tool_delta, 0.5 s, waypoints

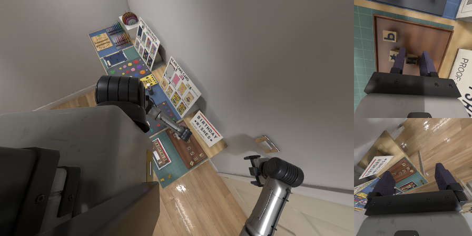R 355 607 -18, 0 100 0, 9 0 -100, 94. L 18 916 253, -22 91 36, 86 0 51, 35. Base. Head 85 68. Camera 1776, 0 93 38, 100 0 0

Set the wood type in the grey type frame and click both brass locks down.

R500500500 L498501503500500501484 B500500500
